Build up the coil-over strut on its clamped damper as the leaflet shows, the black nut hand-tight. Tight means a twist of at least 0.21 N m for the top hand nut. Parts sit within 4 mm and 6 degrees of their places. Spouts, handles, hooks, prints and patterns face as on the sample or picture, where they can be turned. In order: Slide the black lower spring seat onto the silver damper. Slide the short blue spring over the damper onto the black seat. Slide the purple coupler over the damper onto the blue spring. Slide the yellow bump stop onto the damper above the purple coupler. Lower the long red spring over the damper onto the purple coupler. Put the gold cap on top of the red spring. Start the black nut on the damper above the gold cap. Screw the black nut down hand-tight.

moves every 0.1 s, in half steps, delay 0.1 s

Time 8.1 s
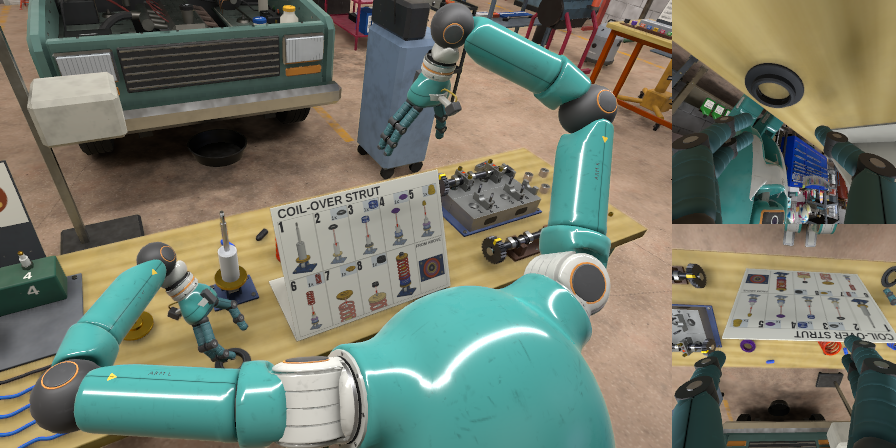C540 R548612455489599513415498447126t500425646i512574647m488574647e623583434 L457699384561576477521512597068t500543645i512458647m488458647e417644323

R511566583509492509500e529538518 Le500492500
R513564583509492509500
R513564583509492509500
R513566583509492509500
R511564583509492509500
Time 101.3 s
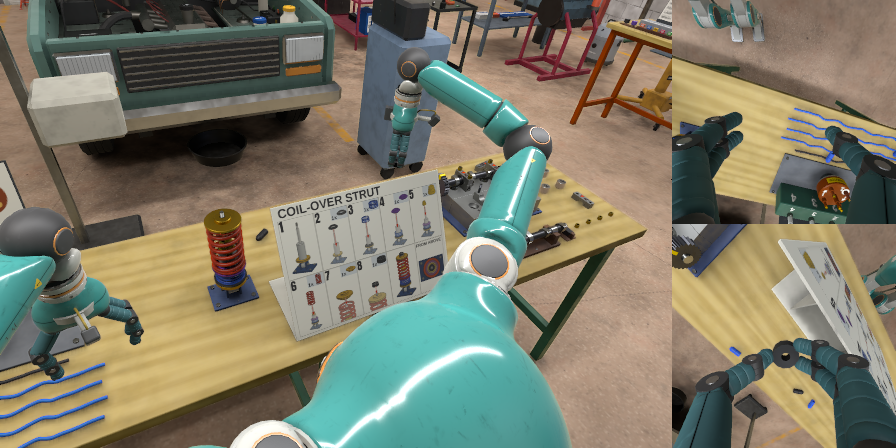C540 R543640481499600500487499401020t500481645i512518646m488519647e605607444 L416648343498600500424499435092t500555646i512447647m488446647e415606269

R402496448498468500500e442484518
R402494446500468502500e435478515
R404494448500468502500
R404496448498468500500
R402496448498470500500
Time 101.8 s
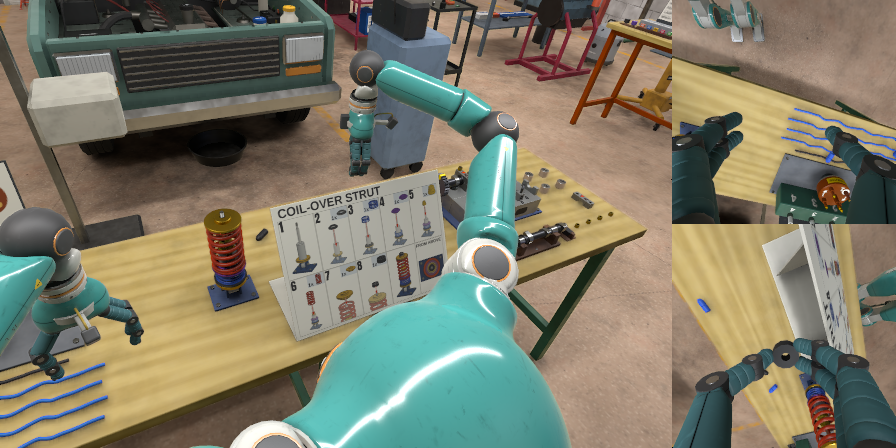C540 R514638465500600498520499402020t500481645i512518646m488519647e584602450 L416648343498600500424499435092t500555646i512447647m488446647e415606269

R402496448498470502500
R404496448500468502500
R404494446500468500500e410486494
R402494446500468500500e407484486
R402494448498470502500e407490482
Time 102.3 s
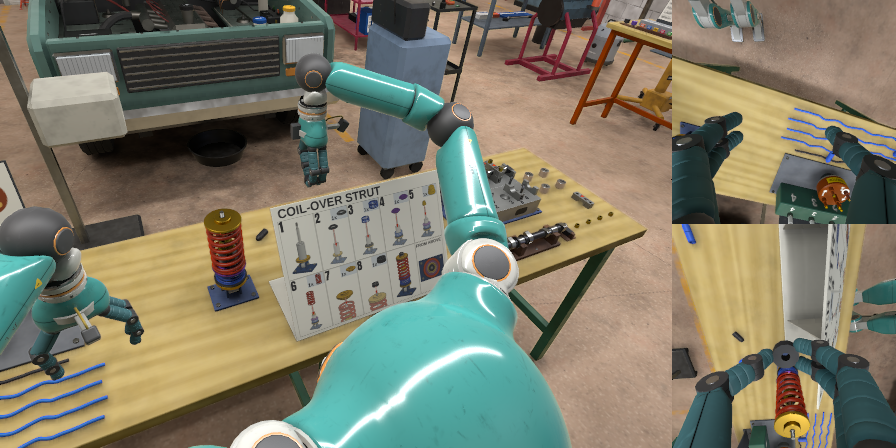C540 R490637452500600498545498411020t500481645i512518646m488519647e564600451 L416648343498600500424499435092t500555646i512447647m488446647e415606269

R404496448498470502500e408496478
R404494448500468500500e403496468
R404496448500468500500e402498460
R404498448500468502500e405500454
R407496450500470502500e410500445
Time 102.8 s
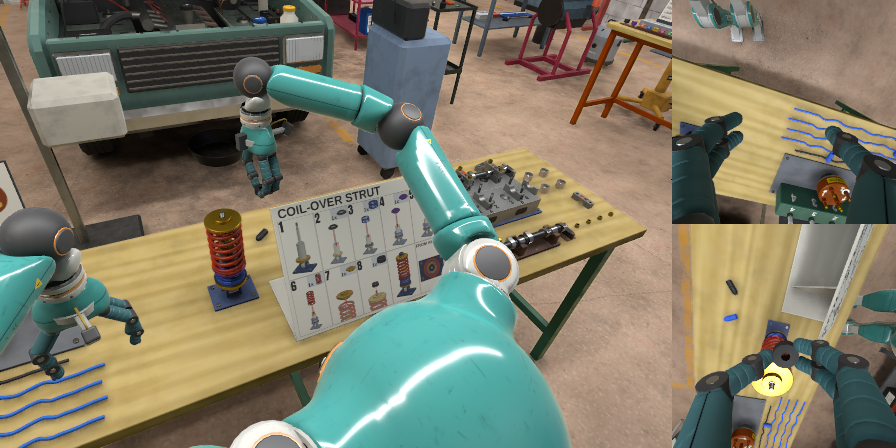C540 R464636438501600497569497428020t500481645i512518646m488519647e537598443 L416648343498600500424499435092t500555646i512447647m488446647e415606269

R422494458500476502500
R442498469500482500500
R463498481500488500500t500511496m500489496
R476498487500492502500
R489498493
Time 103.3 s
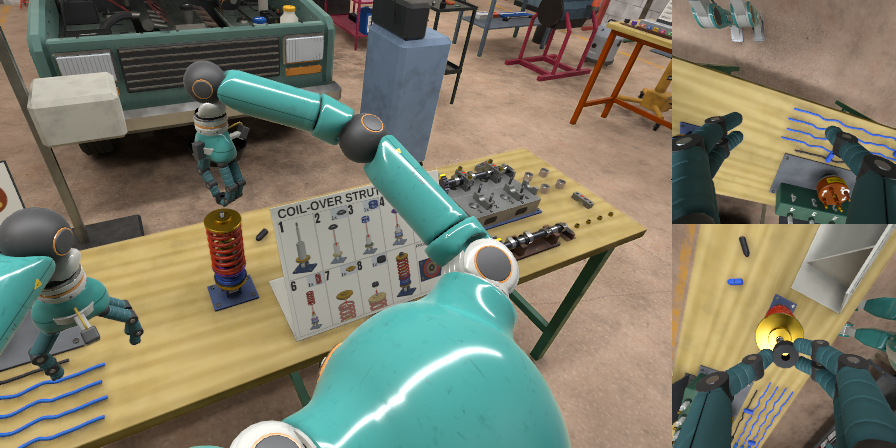C540 R447635429502600497582497442020t500481645i512518646m488519646e518599430 L416648343498600500424499435092t500555646i512447647m488446647e415606269

hold
R500500500
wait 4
R500502502
hold
hold
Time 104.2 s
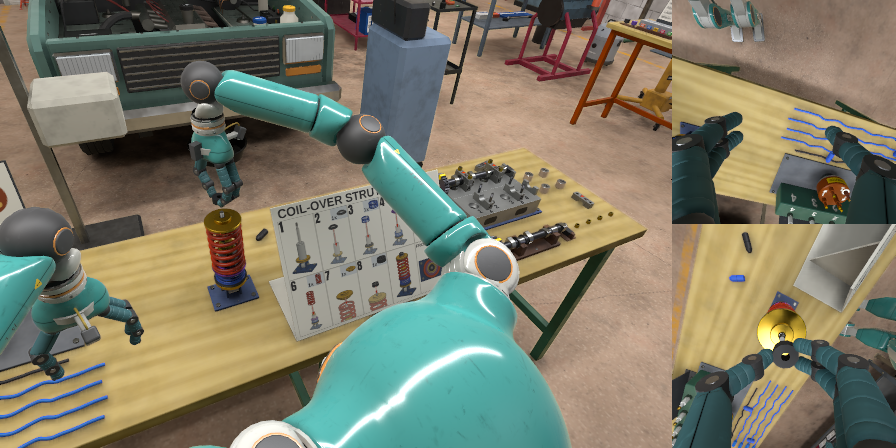C540 R446635429501600497582498443020t500481645i512518646m488519646e517599429 L416648343498600500424499435092t500555646i512447647m488446647e415606269

hold
R500510500
R498522502
R499526504
R501524504
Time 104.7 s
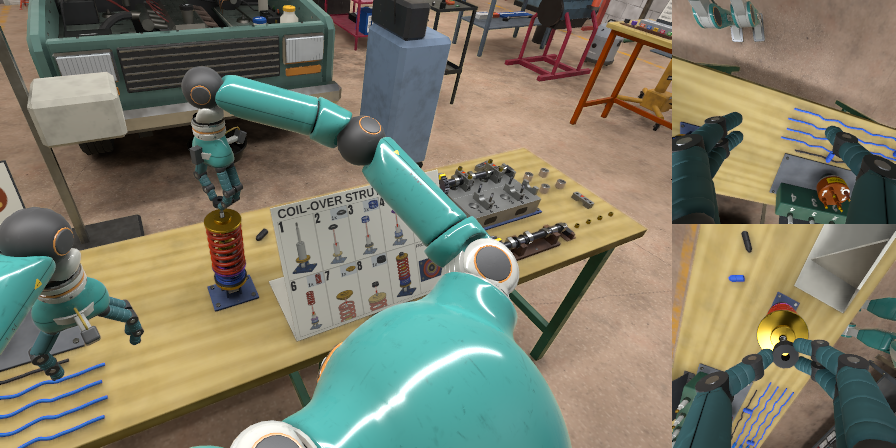C540 R446638429501600497582498443020t500481645i512518646m488519646e517600430 L416648343498600500424499435092t500555646i512447647m488446647e415606269

R500514502
hold
hold
R500506502
R500512502
R500514502
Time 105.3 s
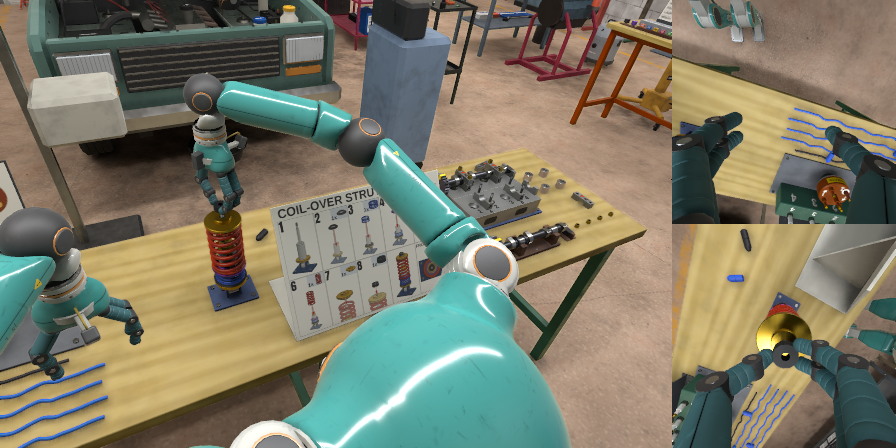C540 R446641430501600497582498443020t500481645i512518646m488519646e518602432 L416648343498600500424499435092t500555646i512447647m488446647e415606269

R500512500
R500512500
R500512500
Re504494499
R500502500
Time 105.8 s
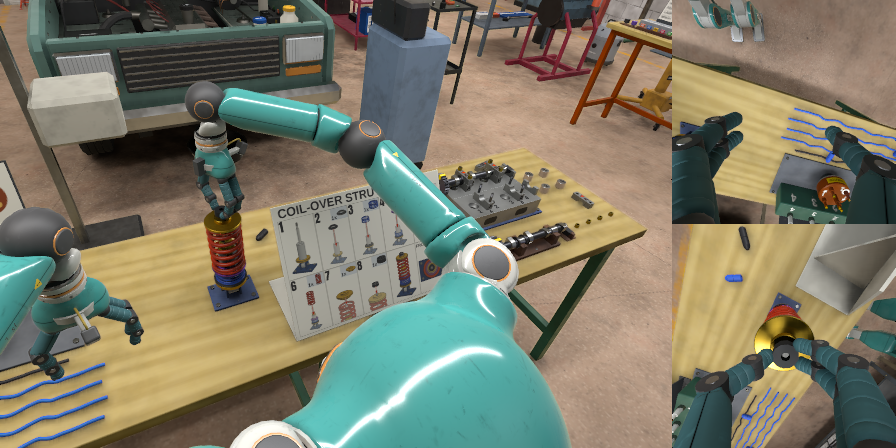C540 R446644430501600497582498443020t500481645i512518646m488519646e518604433 L416648343498600500424499435092t500555646i512447647m488446647e415606269

hold
hold
R500500500500514500500
R500500500500532500500
R502500500500560500500
